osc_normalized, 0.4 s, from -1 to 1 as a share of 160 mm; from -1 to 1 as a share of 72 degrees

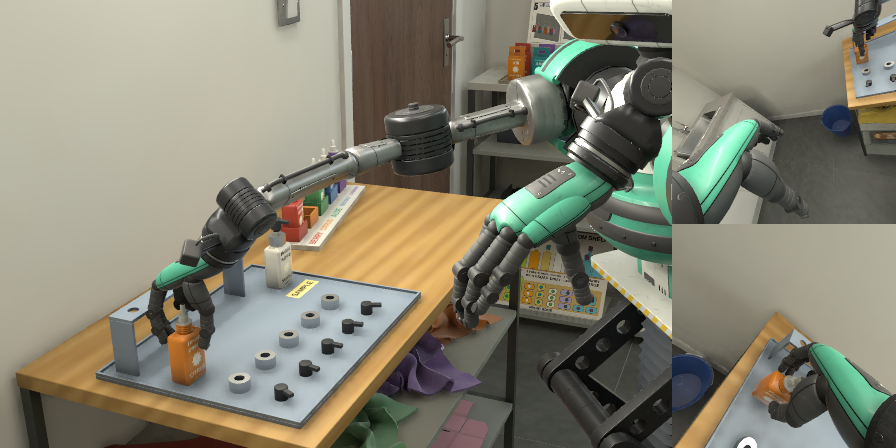R 704 -35 72, 0 0 -100, 82 -57 0, 45, tips 15 17 124, 23 77 126, 6 76 126, -10 40 66, -22 39 59. L 370 364 274, 0 0 -100, -100 0 0, 96, tips 15 12 123, 21 -106 124, 4 -106 125, -13 -107 122, -28 -104 102. Base. Camera 653 1094 636, -14 -93 -34, -99 16 -3

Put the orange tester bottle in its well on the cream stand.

[0.000, 0.000, -0.003, 0.000, 0.000, 0.000, 0.28, 0.000, 0.033, 0.000, 0.000, -0.034, 0.000, 0.003, -0.040, 0.000, 0.000, 0.000, 0.000, 0.000, 0.000, 0.000, 0.000, 0.000, 0.000, 0.000, 0.000, 0.000, -1.00, 0.000, 0.000, 0.000, 0.000, 0.000, 0.000, 0.000, 0.000, 0.000, 0.000, 0.000, 0.000, 0.000, 0.000, 0.000, 0.000, 0.000, 0.000]
